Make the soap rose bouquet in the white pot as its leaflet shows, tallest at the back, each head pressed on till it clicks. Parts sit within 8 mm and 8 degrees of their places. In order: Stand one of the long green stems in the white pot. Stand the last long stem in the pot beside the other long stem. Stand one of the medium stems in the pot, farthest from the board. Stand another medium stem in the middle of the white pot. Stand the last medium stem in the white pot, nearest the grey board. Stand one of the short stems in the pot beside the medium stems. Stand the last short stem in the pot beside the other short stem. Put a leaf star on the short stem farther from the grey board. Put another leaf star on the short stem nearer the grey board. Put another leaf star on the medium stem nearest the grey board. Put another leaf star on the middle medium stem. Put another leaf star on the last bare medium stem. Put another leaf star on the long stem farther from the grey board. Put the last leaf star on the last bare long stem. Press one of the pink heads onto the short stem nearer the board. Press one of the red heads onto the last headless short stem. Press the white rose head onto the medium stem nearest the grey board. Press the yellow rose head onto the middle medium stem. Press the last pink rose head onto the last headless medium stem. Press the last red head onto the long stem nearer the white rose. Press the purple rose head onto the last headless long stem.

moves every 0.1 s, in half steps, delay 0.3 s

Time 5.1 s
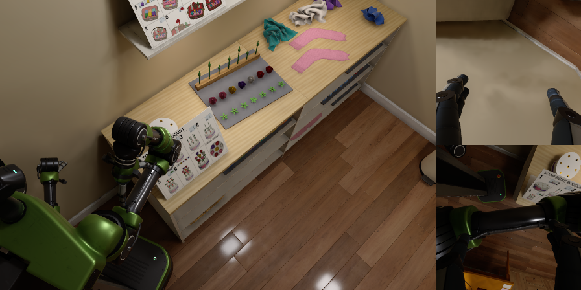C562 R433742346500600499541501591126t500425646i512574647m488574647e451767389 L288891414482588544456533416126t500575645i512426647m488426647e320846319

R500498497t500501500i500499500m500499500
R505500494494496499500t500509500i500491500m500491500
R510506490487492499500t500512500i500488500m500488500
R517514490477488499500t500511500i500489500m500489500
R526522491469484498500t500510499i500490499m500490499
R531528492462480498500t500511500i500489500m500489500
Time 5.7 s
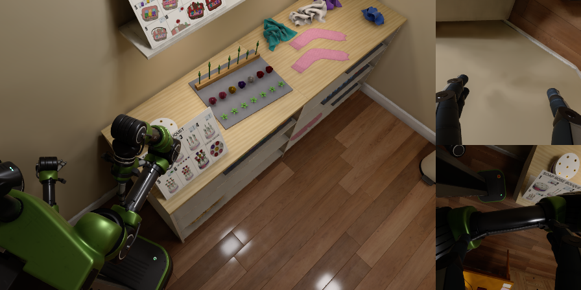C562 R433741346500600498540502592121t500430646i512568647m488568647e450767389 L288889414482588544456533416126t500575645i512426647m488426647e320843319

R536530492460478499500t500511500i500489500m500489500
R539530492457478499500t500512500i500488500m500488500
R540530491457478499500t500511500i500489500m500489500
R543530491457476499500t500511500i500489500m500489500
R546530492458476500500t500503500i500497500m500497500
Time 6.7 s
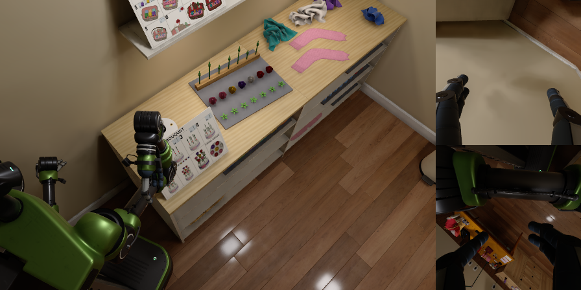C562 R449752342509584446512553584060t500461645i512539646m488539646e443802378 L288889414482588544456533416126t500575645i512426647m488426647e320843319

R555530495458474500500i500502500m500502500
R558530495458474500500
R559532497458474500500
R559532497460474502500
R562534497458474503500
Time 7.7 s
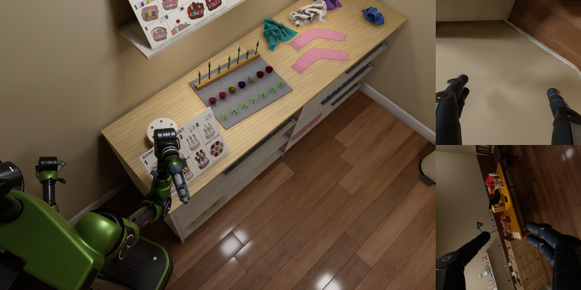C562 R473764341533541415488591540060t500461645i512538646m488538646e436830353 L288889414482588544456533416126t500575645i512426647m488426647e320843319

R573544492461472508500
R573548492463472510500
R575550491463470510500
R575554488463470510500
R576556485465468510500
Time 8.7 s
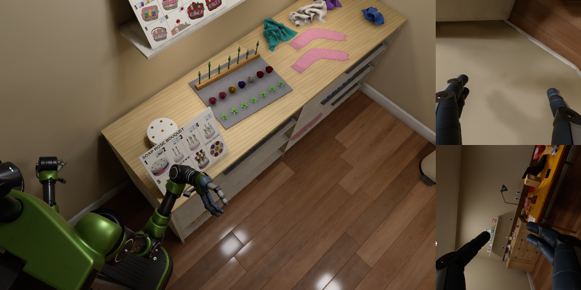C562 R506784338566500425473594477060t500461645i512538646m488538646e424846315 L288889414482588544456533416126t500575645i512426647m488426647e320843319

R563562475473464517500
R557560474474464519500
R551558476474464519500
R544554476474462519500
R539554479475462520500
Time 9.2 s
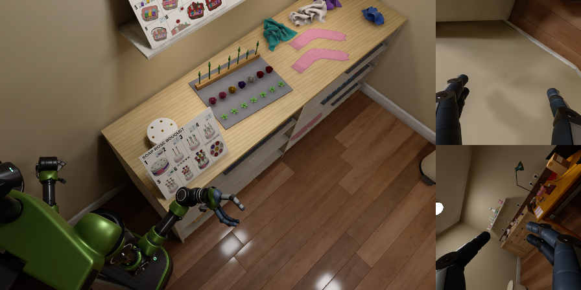C562 R522797334583493444472581449060t500461645i512538646m488538646e414847300 L288889414482588544456533416126t500575645i512426647m488426647e320843319

R533552481475462520500
R526550484475464520500
R520548486473464521500 L500498500
R515548487473466521500
R512548489473466521500
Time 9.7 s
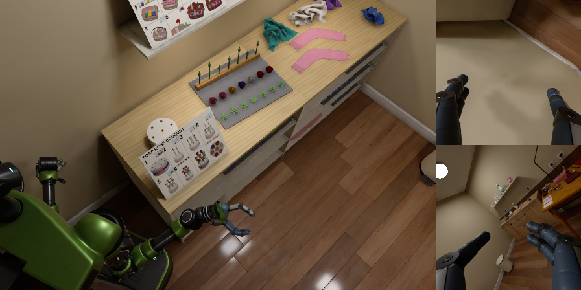C562 R532809330595498469478566428060t500461645i512538646m488538646e402846295 L288889414482588544456533416126t500575645i512426647m488426647e320843319

R506548488473466521500
R501552487473466524500
R495552486471468525500
R491554484471468525500
R487554482471470525500
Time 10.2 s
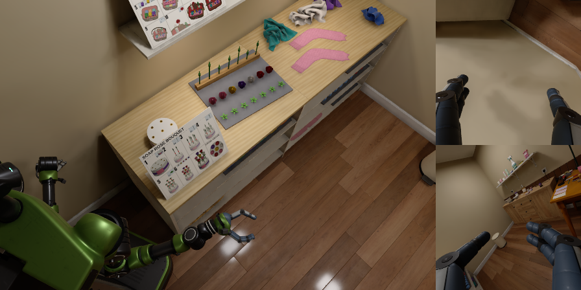C562 R536821328599511496491546412060t500461645i512538646m488538646e397845299 L288889414482588544456533416126t500575645i512426647m488426647e320843319

R483554480470470526500
R479554478471472528500
R474554474471472528500
R470556472472472530500
R467554467472472530500
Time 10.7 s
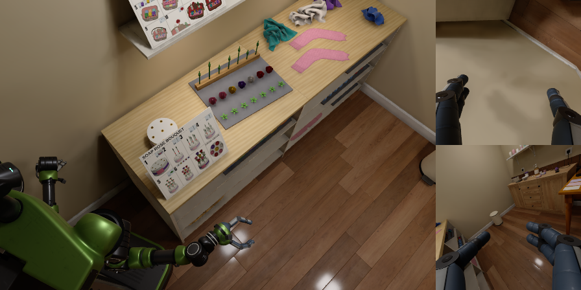C562 R533833325594530514506525403060t500461645i512538646m488538646e399846303 L288889414482588544456533416126t500575645i512426647m488426647e320843319

R464554464472474530500
R464548464474476529500
R466542466477478526500
R469532470482482523500
R473524475486486518500
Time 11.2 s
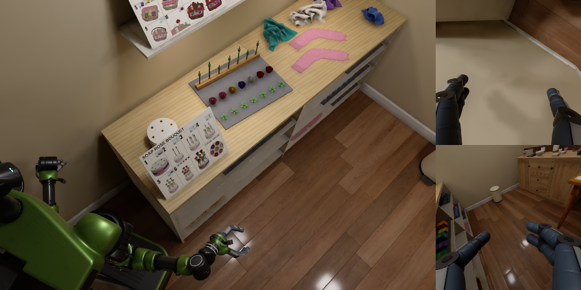C562 R527845320584550523521510403060t500461645i512538646m488538646e404846305 L288889414482588544456533416126t500575645i512426647m488426647e320843319

R480516482489490513500
R487510489493492507500
R493504493496496505500
hold
R499500498
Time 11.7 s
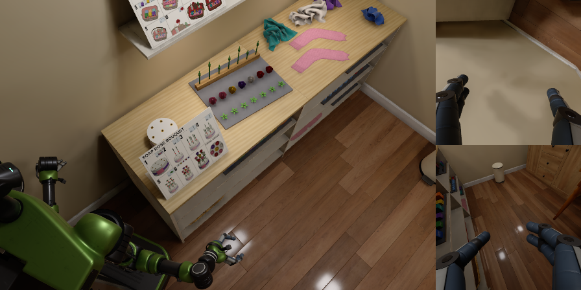C562 R520852314572565525533501405060t500461645i512538646m488538646e409847304 L288889414482588544456533416126t500575645i512426647m488426647e320843319

hold
hold
B500499501
B499497503
B498493506
B498489509
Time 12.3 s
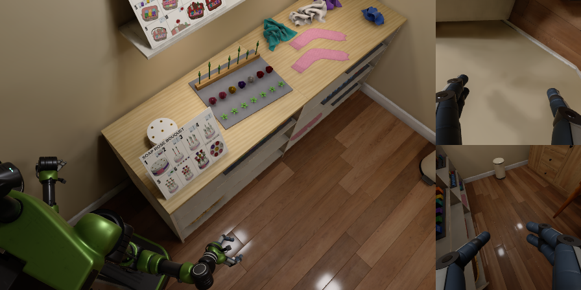C562 R520853313570567525534500406060t500461645i512538646m488538646e410847304 L288889414482588544456533416126t500575645i512426647m488426647e320843319

B497486512
B496482516
B495478519
B494475522
B494472525
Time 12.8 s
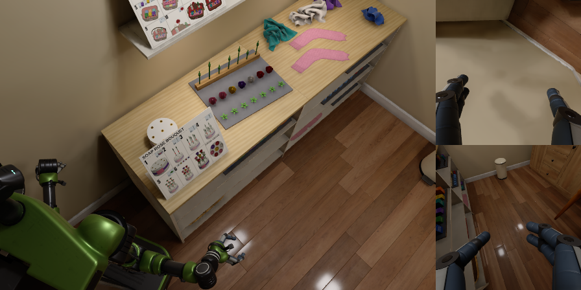C562 R524853315569567527537500407060t500461645i512538646m488538646e415847302 L289889409481588544459533415126t500575645i512426647m488426647e324843314

B493468528
B493464531
B492461534
B491458537
B490455540
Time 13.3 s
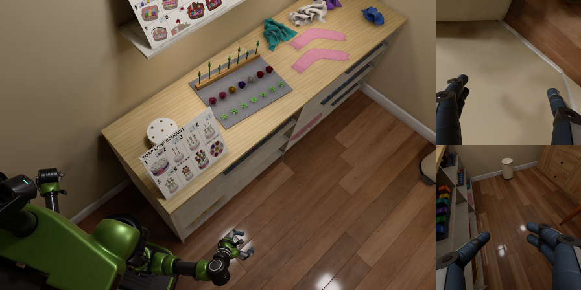C562 R533853320567567533544500410060t500461645i512538646m488538646e425847300 L292889395477588542466533412126t500575645i512426647m488426647e334843305

B490452542
B490450544
L502500499 B490447547
B489444550
B489441552
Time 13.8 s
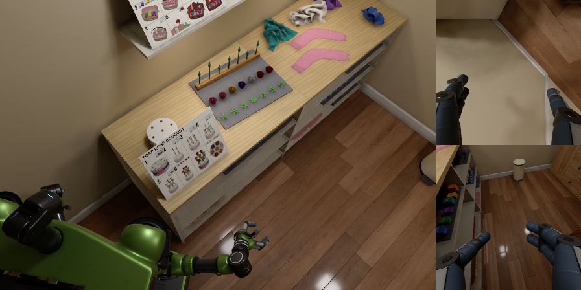C562 R549853332561567542556500417060t500461645i512538646m488538646e445847296 L300889372472588538478533408126t500575645i512426647m488426647e354843288

B488439553
B488436555
B488434557
B488433559
B487432561
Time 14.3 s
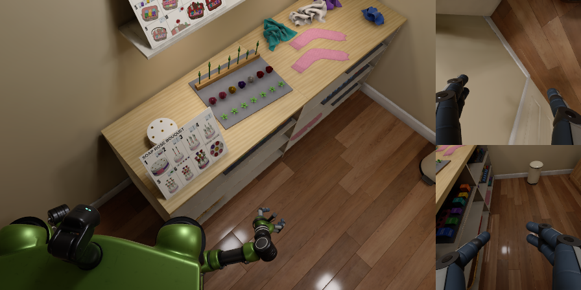C562 R569853352551567553572500431060t500461645i512538646m488538646e477847297 L316889341464588532498533406126t500575645i512426647m488426647e390843269

B487430562
B487428563
B487426564
B486425565
B486424566
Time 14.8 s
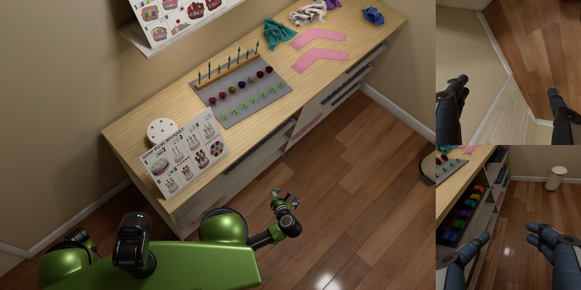C562 R585853379538567564586500448060t500461645i512538646m488538646e508847304 L341889312458588523519533408126t500575645i512426647m488426647e430843258

B486424567
B487424567
B487423567
B486423567
B486423568
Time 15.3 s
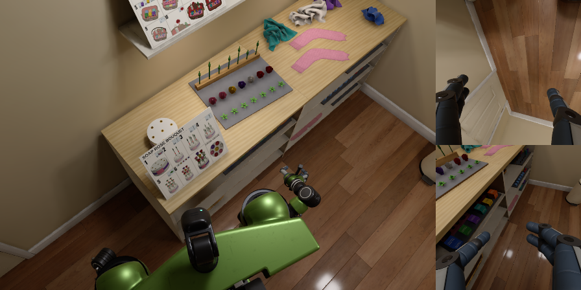C562 R595853408524567570595500468060t500461645i512538646m488538646e533847317 L372889289454588514538533414126t500575645i512426647m488426647e466843255

B486423567
B486423567
B486424566
B487425566
B487426565
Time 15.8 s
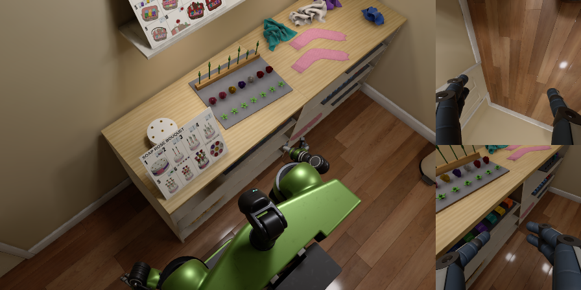C562 R599853442505567574600500493060t500461645i512538646m488538646e561847339 L412889273452588502558533426126t500575645i512426647m488426647e511843263

B487427564
B487428563
B487429562
B487431561
B487433559
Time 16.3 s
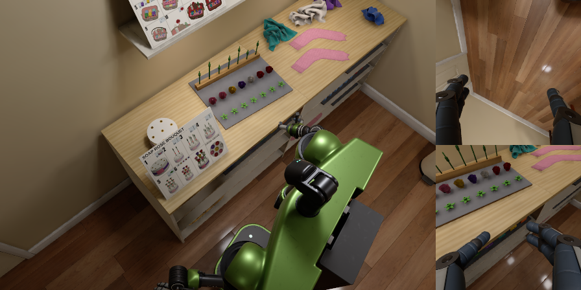C562 R594853476487567573599500517060t500461645i512538646m488538646e582847366 L453889266453588490574533442126t500575645i512426647m488426647e551843280

B488435557
B488437555
B489439554
B489441552
B489444549
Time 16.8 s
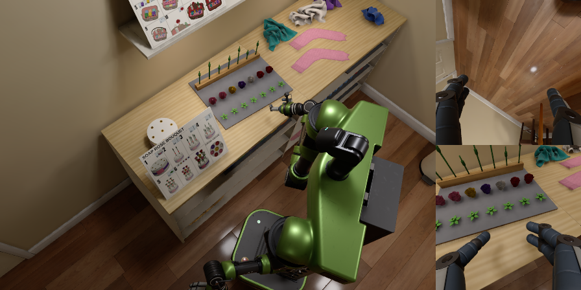C562 R581853507470567568592500540060t500461645i512538646m488538646e597847401 L495889270457588479586533462126t500575645i512426647m488426647e589843310

B489446546
B490449544
B490452542
B491456540
B491458537
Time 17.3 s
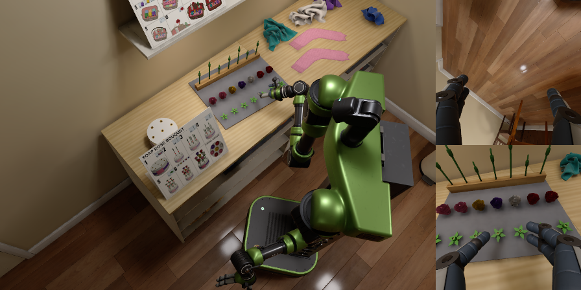C562 R567853527459567562584500555060t500461645i512538646m488538646e601847422 L522889279461588472591533477126t500575645i512426647m488426647e607843331

B492461534
B493465531
B493469528
B493472525
B494475522
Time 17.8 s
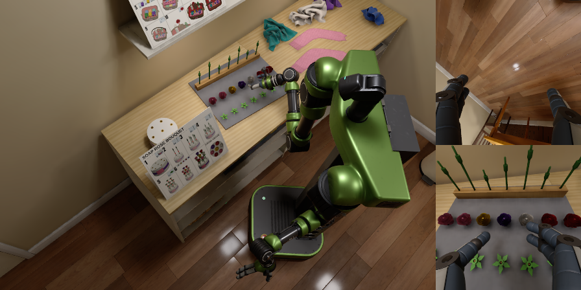C562 R552853543450567555574500567060t500461645i512538646m488538646e601847445 L546889290466588467594533491126t500575645i512426647m488426647e623843357

B496478519
B496482516
B497486512
B498490509
B499493506
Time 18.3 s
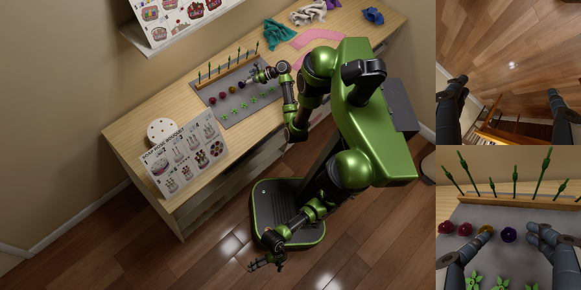C562 R544853550446567551569500573060t500461645i512538646m488538646e601847455 L558889297468588464594533498126t500575645i512426647m488426647e628843368

hold
hold
hold
E494503
E473512
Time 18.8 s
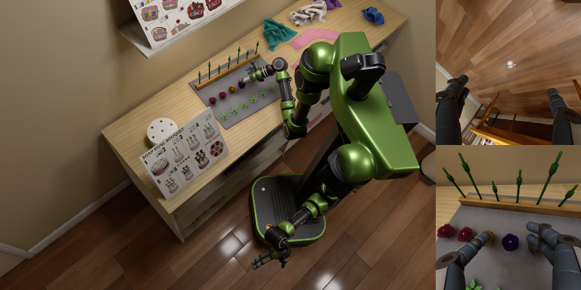C562 R540853552445567549566500575060t500461645i512538646m488538646e600847459 L562889301470588463594533501126t500575645i512426647m488426647e630843373

E442526
E414539
E402544
E413539
E442526
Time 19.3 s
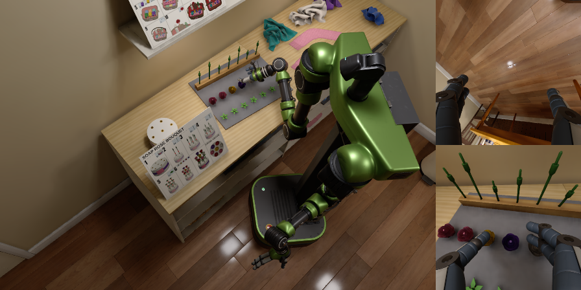C562 R540853552445567549566500575060t500461645i512538646m488538646e600847459 L561889300470588463594533501126t500575645i512426647m488426647e630843373

hold
hold
hold
hold
hold
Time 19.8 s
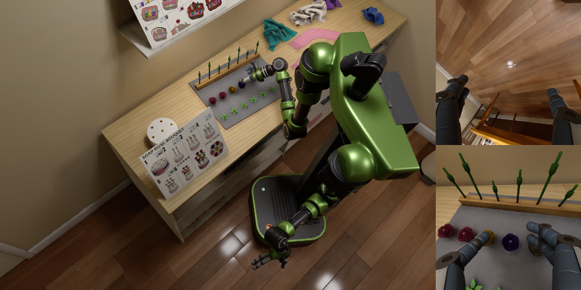C562 R540853552445567549566500575060t500461645i512538646m488538646e600847459 L561889300470588463594533501126t500575645i512426647m488426647e630843373

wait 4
R487492502505490511500t500508500i500492500m500492500
R469484508511480522500t500512500i500488500m500488500
R442474515514474529500t500512500i500488500m500488500
R418466520516472533500t500512500i500488500m500488500
R402460524516470533500t500505499i500496499m500496499
R393456526516470533500t500502500i500498500m500498500
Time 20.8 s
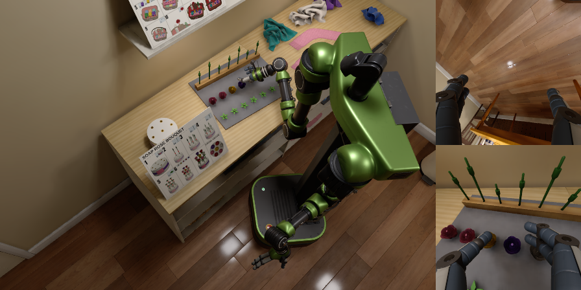C562 R538852552439563548563501578048t500467645i512532646m488532646e600847460 L561889300470588463594533501126t500575645i512426647m488426647e630843373

R390452525516470533500t500503499i500498499m500498499
R390452525516470533500t500511497i500491498m500491498
R397454525516470533500t500501500i500499500m500499500
R406460524515472531500t500507498i500495499m500495499
R427468518514476529500t500496502i500503502m500503502
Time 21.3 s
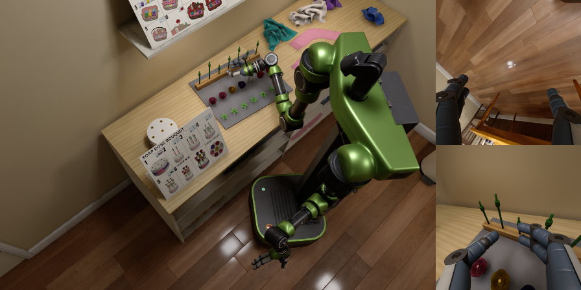C562 R517843557417541539544504590030t500476645i512523646m488523646e596847473 L561889300470588463594533501126t500575645i512426647m488426647e630843373

R448476513510480525500t500502500i500498500m500498500
R469484508510484520500t500496502i500502501m500502501
R485490503508488514500
R494494502504492509500
hold
